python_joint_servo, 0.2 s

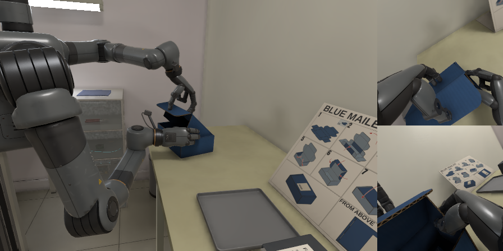R joints 9 13 -53 97 -71 -76 158, 550 -26 92, 93 27 -26, 33 -92 23, 0, tips 19 38 123, 24 55 126, 6 51 124, -14 43 57. L joints 79 59 -71 120 70 -81 75, 536 60 170, -24 2 -97, -97 6 24, 73, tips 14 -1 123, 28 -91 125, 6 -91 125, -13 -40 67. Torso joints 620. Base. Camera 73 -711 407, 52 79 -32, 84 -53 4
right.servo_j([0.151, 0.220, -0.925, 1.685, -1.244, -1.319, 2.755])
right.gripper.move(0.000)
right.move_thumb(0.019, 0.038, 0.123)
right.move_index(0.024, 0.055, 0.126)
right.move_middle(0.006, 0.051, 0.124)
right.move_ring(-0.014, 0.043, 0.057)
left.servo_j([1.372, 1.025, -1.239, 2.087, 1.218, -1.417, 1.314])
left.gripper.move(0.073)
left.move_thumb(0.014, -0.001, 0.123)
left.move_index(0.028, -0.091, 0.125)
left.move_middle(0.006, -0.091, 0.125)
left.move_ring(-0.013, -0.040, 0.067)
torso.move(0.620)
base.move(0.000, 0.000, 0.000)

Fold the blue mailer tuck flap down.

right.servo_j([0.154, 0.216, -0.925, 1.669, -1.223, -1.307, 2.744])
right.move_thumb(0.020, 0.060, 0.113)
right.move_index(0.023, 0.037, 0.118)
right.move_middle(0.006, 0.041, 0.118)
right.move_ring(-0.013, 0.043, 0.057)
left.servo_j([1.321, 1.042, -1.295, 2.169, 0.978, -1.356, 1.421])
left.gripper.move(0.071)
left.move_thumb(0.018, -0.003, 0.124)
left.move_index(0.027, -0.092, 0.125)
